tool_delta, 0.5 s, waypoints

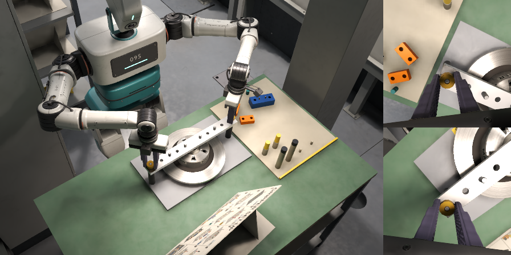R -108 1268 805, 0 100 0, 98 0 -19, 29. L 205 1269 1037, 0 100 0, -35 0 -94, 29. Base. Camera 1414, 3 79 61, 100 -3 0

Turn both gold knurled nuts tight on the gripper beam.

R500499500500500626471 L500499499500500627472 B500500500
